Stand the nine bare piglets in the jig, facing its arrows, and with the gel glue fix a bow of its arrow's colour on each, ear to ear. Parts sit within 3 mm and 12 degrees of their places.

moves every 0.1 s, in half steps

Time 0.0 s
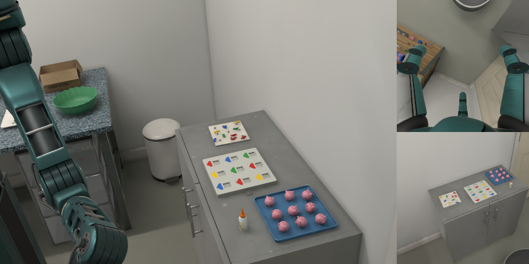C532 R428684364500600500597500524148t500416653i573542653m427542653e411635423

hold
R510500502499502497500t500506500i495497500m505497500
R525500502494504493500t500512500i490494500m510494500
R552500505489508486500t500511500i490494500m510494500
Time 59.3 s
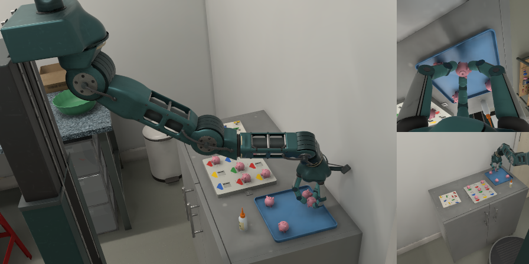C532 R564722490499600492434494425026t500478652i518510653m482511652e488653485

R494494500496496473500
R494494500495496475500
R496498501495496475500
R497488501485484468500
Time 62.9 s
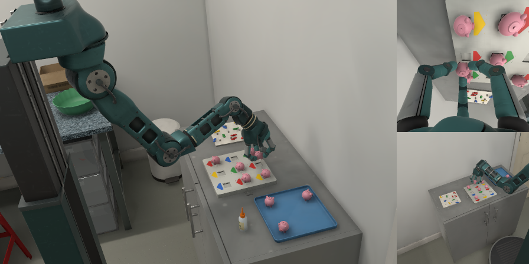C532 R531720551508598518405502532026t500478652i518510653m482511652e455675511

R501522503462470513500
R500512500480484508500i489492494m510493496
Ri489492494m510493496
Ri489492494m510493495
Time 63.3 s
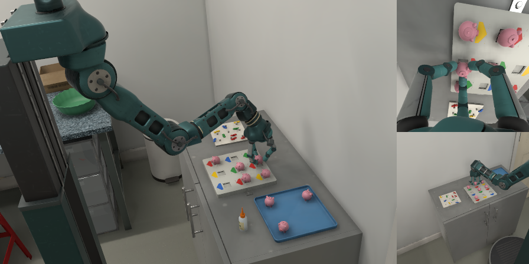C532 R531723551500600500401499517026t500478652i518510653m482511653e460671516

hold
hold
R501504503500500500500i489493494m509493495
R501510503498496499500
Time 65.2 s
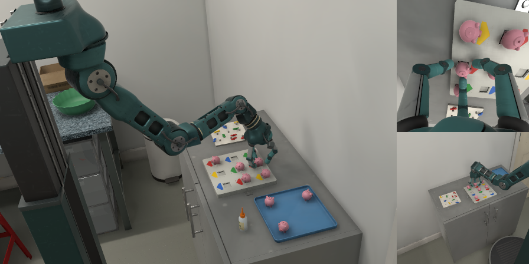C532 R531726551500600500401500515043t500470652i526515652m474515653e459671516

R500490500
R501476498t500498500i502501500m498501500
R504456493500506500500
R511444485500510500500
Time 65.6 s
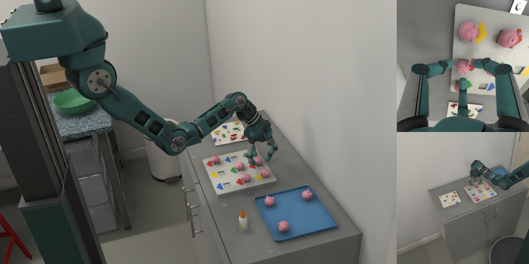C532 R531721551500600500401500517046t500469652i527516652m473516653e460671516

R530448459500516500500
R547462431500520500500
R559478414500522500500
R563490409499522502500
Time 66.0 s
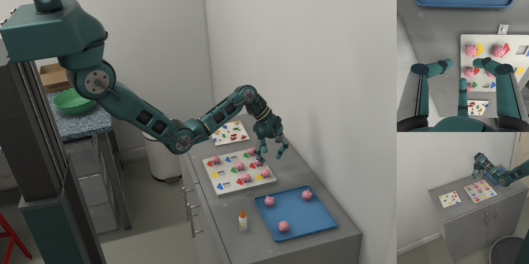C532 R540713538500600500405500530047t500468652i528516652m472516653e466668513

R563498409499520502500
R563500409498520499500
R560500410499522497500
R560502412501522498500
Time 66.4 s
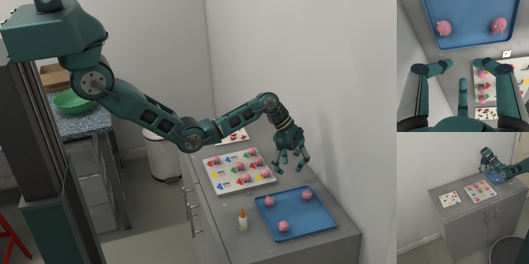C532 R553712519500600500411500545047t500468652i528516652m472516653e475663507

R555506421500520500500
R547510433498516499500
R531514455499512497500
R516516478
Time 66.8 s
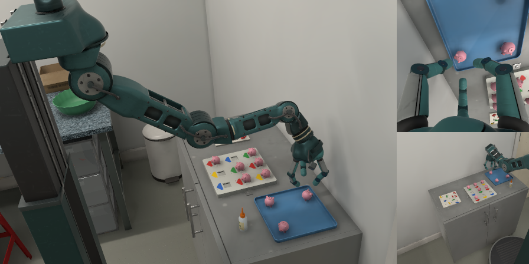C532 R563714505500600500417500555047t500468652i528516652m472516653e484656502

R504510493500502500500
hold
R500500500
hold
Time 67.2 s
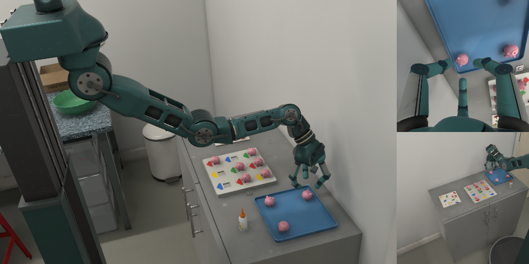C532 R564716504500600500417500556047t500468652i528516652m472516653e485655501

R500502500
R500512500
R500526500
R500542500
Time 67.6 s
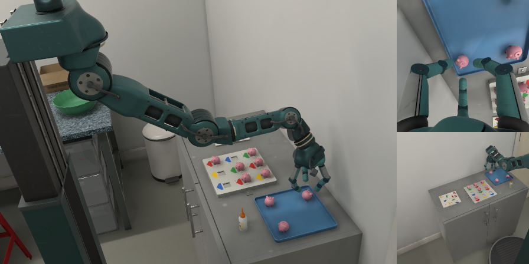C532 R564720504500600500417500556047t500468652i528516652m472516653e485655501

R500552500
R500544500
R500528500
R502512501
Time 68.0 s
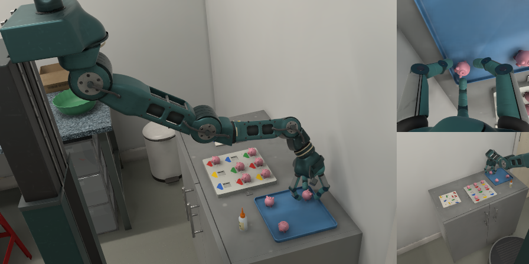C532 R564728504499600500417499556047t500468652i528516652m472516653e487652502

R500504500
R500500500
Rt500502500i498499500m503498500
Rt500505500i496498500m505497500
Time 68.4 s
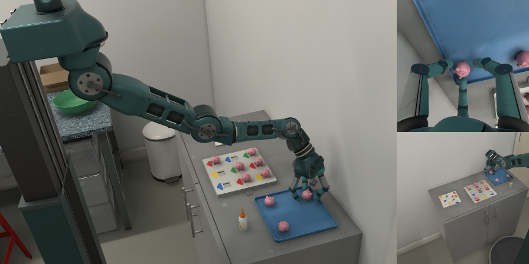C532 R564728504500600500417500556045t500470652i527515652m474515653e487652502

Ri496498500
Rt500505500i496498500m505497500
Rt500505500i496498500m505497500
Rt500505500i496498500m505497500
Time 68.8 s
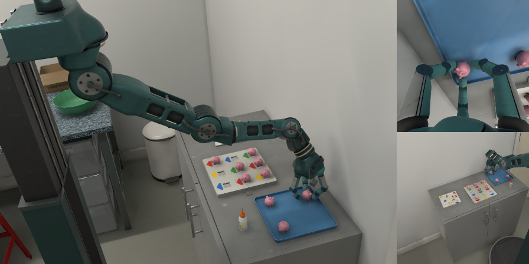C532 R564728504500600500417500556032t500476652i522513652m480512653e487652502

Rt500505500i496498500m505497500
Rt500505500i496498500m505497500
Rt500501499i498499499m503498498
Rt500504498i494496497m507496496
Rt500508496i489494495m511494494
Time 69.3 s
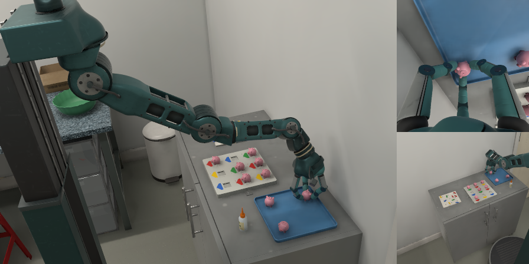C532 R564728504500600500417500556027t500478652i520512653m482510653e487652502

Ri489494495
hold
Rt500508497
hold
hold
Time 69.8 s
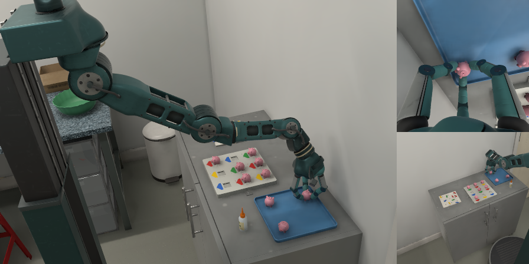C532 R564728504500600500417500556026t500479652i520511652m482510652e487652502

R500488500
R500476500502504501500
R504470499508518507500
R508468501519536512500
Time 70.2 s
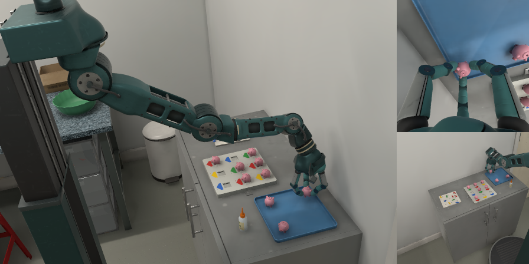C532 R564723504497600505423495563026t500479652i520511652m482510652e488651501

R517470506532554506500
R520478511539566496500
R511486512537558491500
R496490513529542488500
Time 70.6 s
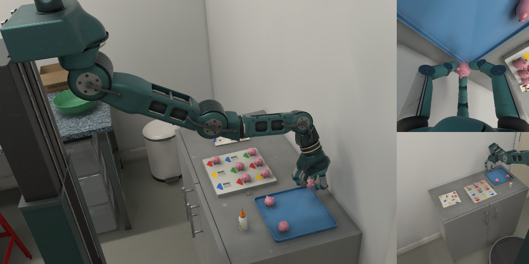C532 R567719507507595530454477585026t500479652i520511652m482510652e492646498

R487492513522532484500
R482488509516522478500
R474484502511510472500
R469480498507502466500
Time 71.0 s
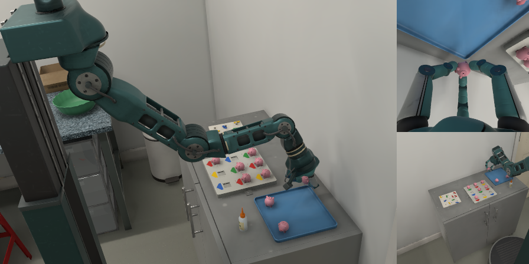C532 R564716508528588538461474588026t500479652i520511652m482510652e478663495

R468478496505500464500
R461478504516510463500
R448476511531522464500
R436480521548534476500
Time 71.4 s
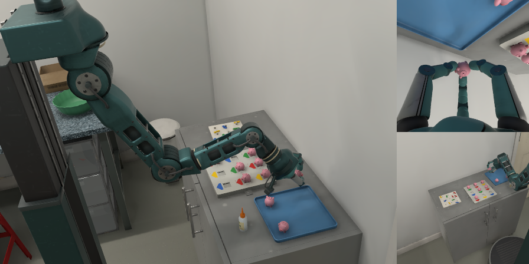C532 R555711510553571545464471589026t500479652i520511652m482510652e456677493

R433488533563544493500
R434498542572550506500
R433504546571550515500
R433504550569550520500
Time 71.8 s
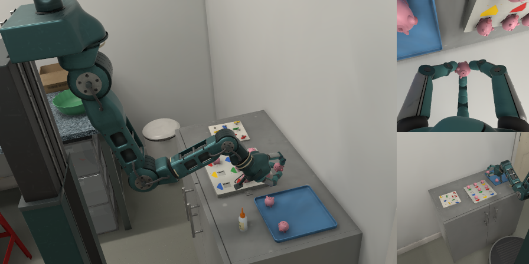C532 R540710519569549553497428570026t500479652i520511652m482510652e438684491

R432502554569550527500
R432500560567550532500
R434500567564548537500
R439500573559546544500
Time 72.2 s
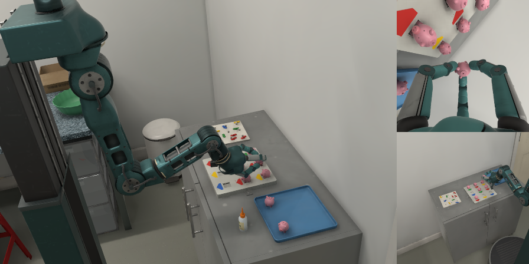C532 R526709532577543547536410524026t500479652i520511652m482510652e428685491

R443500578555544551500
R450498585547542557500
R455496588539542561500
R462502591527540566500
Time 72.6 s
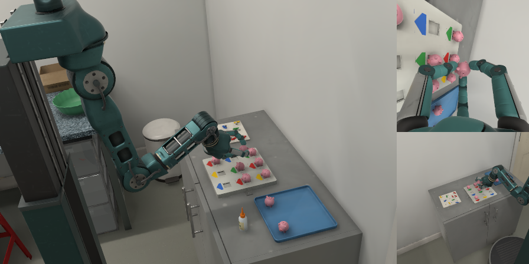C532 R515710550570560539570432479026t500479652i520511652m482510652e430685494

R471512591517538571500
R481526578503538575500
R491542554487536578500
R498546531479532573500
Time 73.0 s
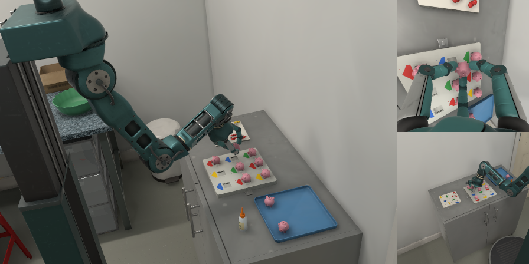C532 R510718563537590522587475457026t500479652i520511652m482510652e448679507

R503538516473526565500
R504528508474518555500
R505516504478512541500
R502508501484506529500
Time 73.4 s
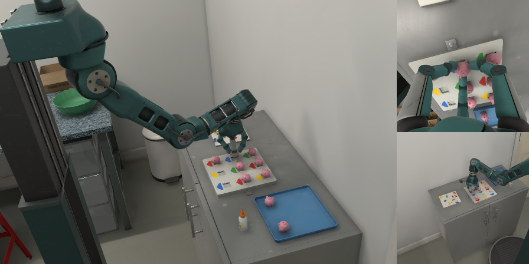C532 R510723564503600502586498448026t500479652i520511652m482510652e466666518

hold
hold
hold
R501500498498500499500
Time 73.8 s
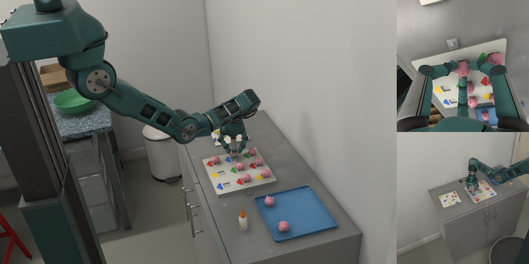C532 R510723564500600500586500448026t500479652i520511652m482510652e469663520

hold
R500500500500500500500
hold
hold
